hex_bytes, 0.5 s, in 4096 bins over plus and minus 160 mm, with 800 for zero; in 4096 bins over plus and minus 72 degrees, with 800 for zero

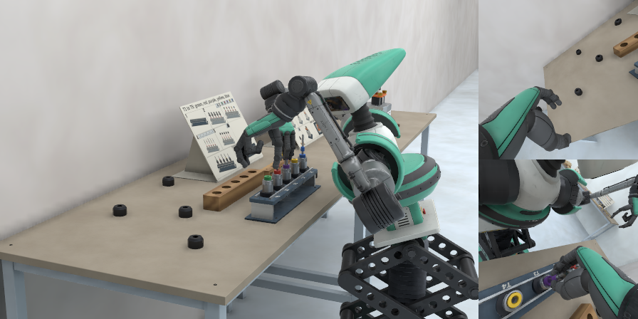R 150 516 2131, 1 100 -1, 26 -1 -97, 5, tips 14 35 124, 23 55 125, 6 55 125, -10 43 56, -22 42 51. L 52 414 1635, 0 100 1, 96 0 -29, 60, tips 15 -9 124, 24 -84 125, 7 -84 125, -10 -41 66, -22 -39 60. Base. Camera 1473, 0 24 97, 100 0 0

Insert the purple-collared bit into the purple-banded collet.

803801865800800800FFF800800800800800800800800800800800800800800800800800800800800800605800800800800800800800800800800800800800800800800800800
